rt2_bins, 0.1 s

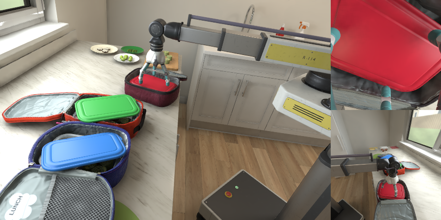R 639 423 87, -1 -2 -100, 93 37 -1, 132, tips 0 -77 148, 62 36 147, -62 36 147. Camera -129 1070 554, 60 -59 -54, -64 -76 12

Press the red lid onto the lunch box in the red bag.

0 128 128 128 129 127 128 23 128 130 128 125 126 128 130 126 129
